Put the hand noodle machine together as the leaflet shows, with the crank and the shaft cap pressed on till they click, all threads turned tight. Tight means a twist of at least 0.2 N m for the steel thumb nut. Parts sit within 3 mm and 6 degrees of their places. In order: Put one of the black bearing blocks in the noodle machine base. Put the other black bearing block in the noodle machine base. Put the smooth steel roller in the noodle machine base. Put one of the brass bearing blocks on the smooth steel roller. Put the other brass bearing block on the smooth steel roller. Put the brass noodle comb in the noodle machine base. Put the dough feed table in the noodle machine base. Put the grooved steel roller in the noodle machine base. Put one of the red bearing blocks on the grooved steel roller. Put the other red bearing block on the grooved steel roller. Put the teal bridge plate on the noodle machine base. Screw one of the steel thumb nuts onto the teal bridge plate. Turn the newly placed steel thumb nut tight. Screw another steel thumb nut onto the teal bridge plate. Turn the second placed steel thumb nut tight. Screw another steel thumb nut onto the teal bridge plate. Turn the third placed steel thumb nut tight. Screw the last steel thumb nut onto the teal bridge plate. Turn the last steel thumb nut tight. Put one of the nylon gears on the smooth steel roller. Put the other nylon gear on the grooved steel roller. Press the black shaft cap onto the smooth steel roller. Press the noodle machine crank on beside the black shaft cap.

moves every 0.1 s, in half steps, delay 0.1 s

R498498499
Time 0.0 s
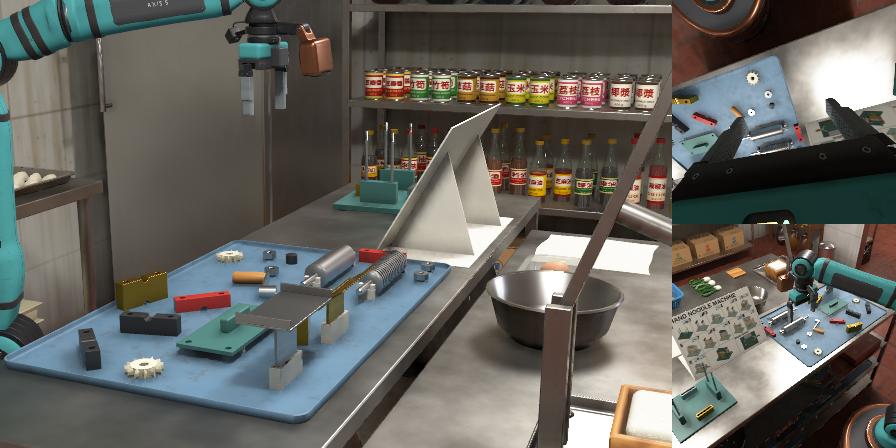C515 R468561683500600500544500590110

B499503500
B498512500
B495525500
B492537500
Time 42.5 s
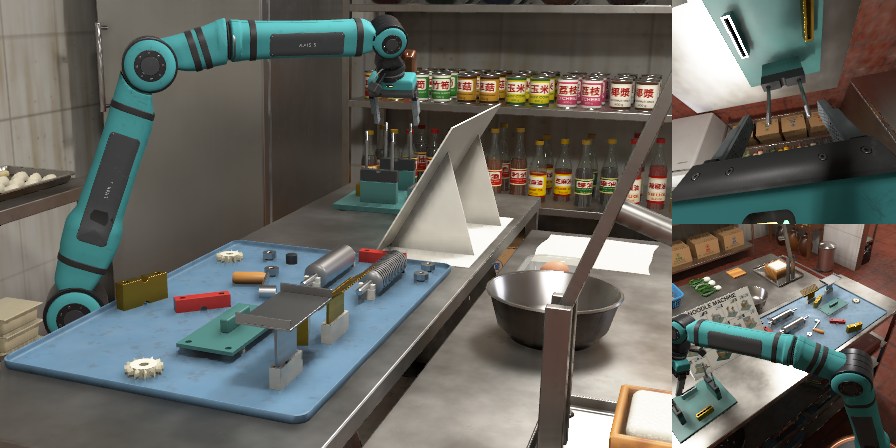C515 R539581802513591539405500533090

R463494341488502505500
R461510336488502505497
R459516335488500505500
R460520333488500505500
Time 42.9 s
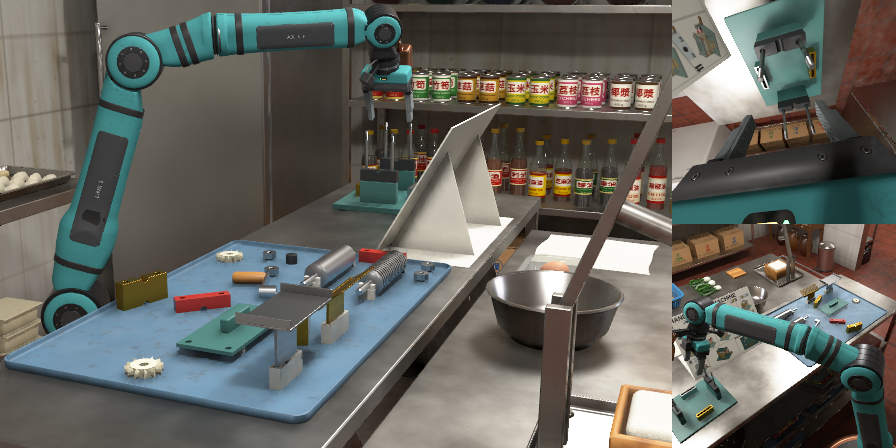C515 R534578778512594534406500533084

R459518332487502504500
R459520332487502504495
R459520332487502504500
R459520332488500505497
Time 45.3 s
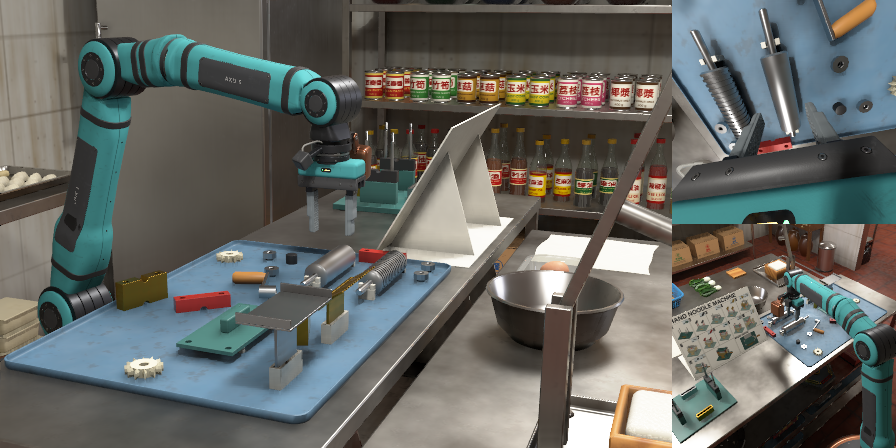C515 R501610634500600501407500537058

hold
hold
hold
hold
hold
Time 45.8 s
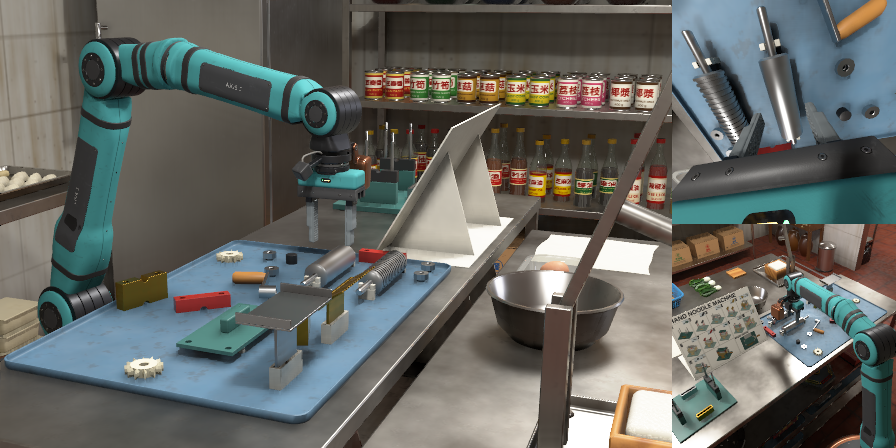C515 R501614634500600500407500537058

R501498503
R501500503
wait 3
R498514504
R500530504
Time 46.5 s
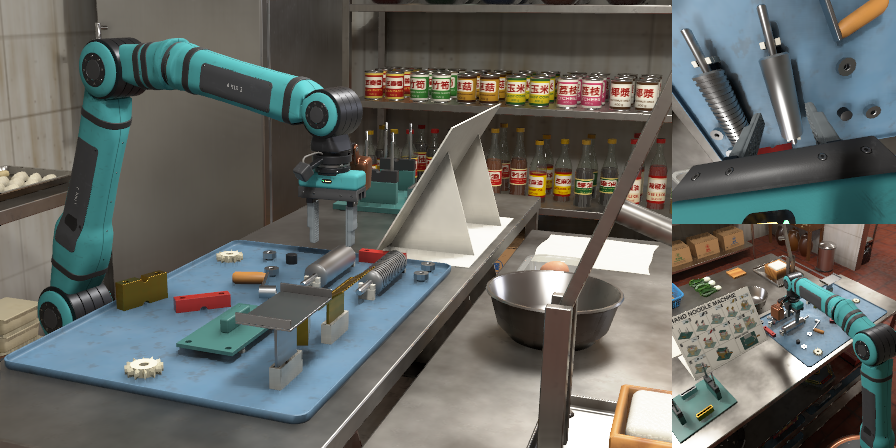C515 R502614634500600500407500537058

R499548506
R498556504
R498550504
R499540502
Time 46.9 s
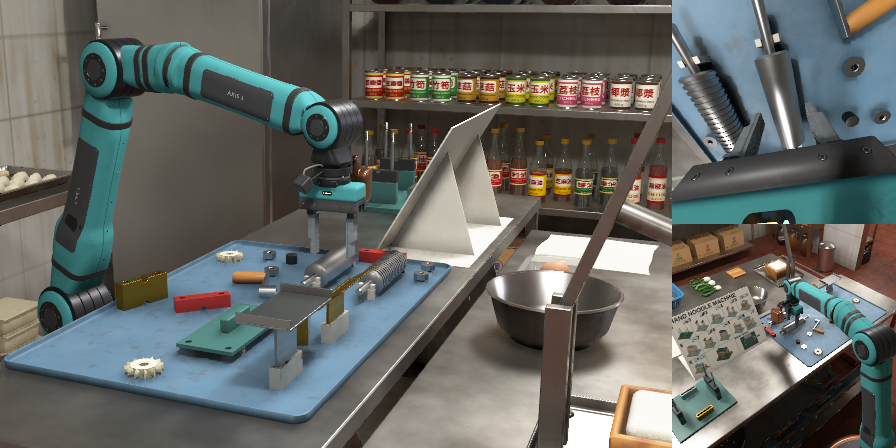C515 R502620634500600500407500537058

R499524502
hold
hold
R499498502500500500460
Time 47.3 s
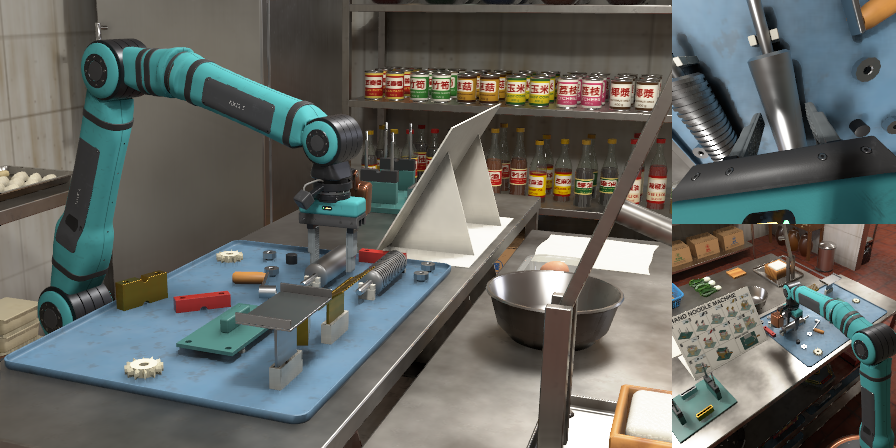C515 R502626635500600500407500537058

R499496502500500500460
R499496502500500500460
R499496502500500500490
R499496502500500500490
R499496502500500500490
hold
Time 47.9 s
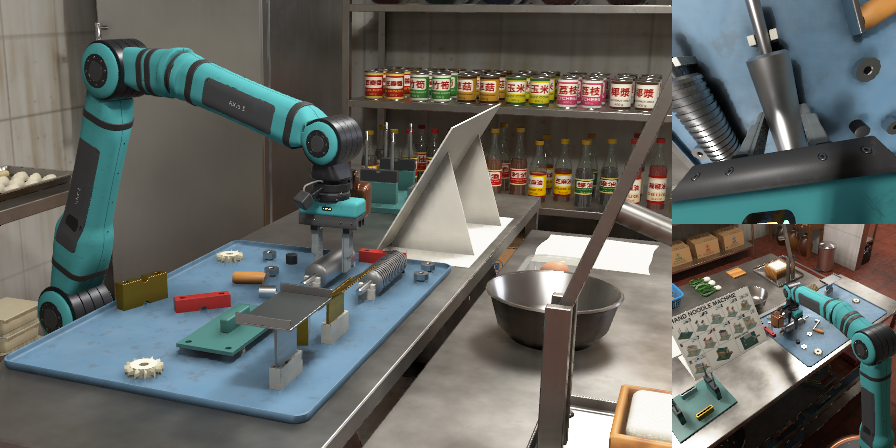C515 R502626635500600500407500537043

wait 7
R499476502
R499454502
R500424504
R501404512
R507384535
